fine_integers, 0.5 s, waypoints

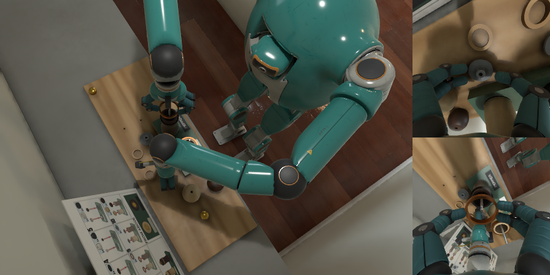R 470 -10 191, 1 1 -100, -87 50 0, 49, tips 0 -34 133, 12 32 132, -12 32 133. L 547 103 27, 0 0 -100, -43 -90 0, 43, tips 0 31 129, 12 -30 130, -12 -30 131. Base. Camera 647 326 1010, -25 -24 -94, -84 54 9
46957,-1042,19081,-15635,27056,103,4908,0,-3376,13251,1152,3242,13210,-1152,3243,13274,54671,10267,2668,-30642,6900,79,4314,0,3057,12937,1152,-2962,13038,-1151,-2971,13071,0,0,0

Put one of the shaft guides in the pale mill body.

47006,-1086,14404,-15577,27037,181,3439,0,-2901,13177,1151,2819,13082,-1152,2925,13245,54717,10289,1306,-30640,6894,61,4351,0,3015,12889,1151,-2992,13048,-1152,-3001,13041,4,-2,0
